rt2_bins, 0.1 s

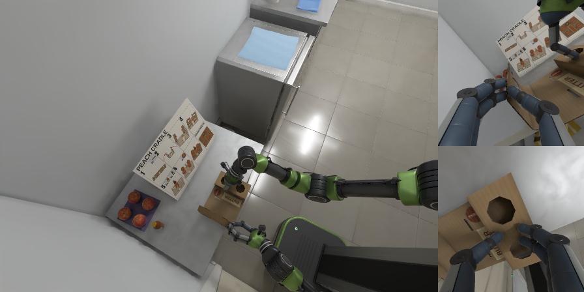R 652 -55 55, 1 0 -100, -34 -94 0, 25, tips 0 -22 146, 12 20 146, -12 20 146. L 571 121 106, 100 0 0, 1 -74 -68, 0, tips 0 2 142, 12 -14 146, -12 -11 145. Base. Camera 551 192 1036, 24 -37 -90, -88 -47 -4

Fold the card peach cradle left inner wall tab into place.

0 128 128 128 128 128 128 194 128 128 128 128 128 128 128 128 128 128 122 127 153 128 128 255 128 128 128 128 128 128 128 128 128 128 128 128
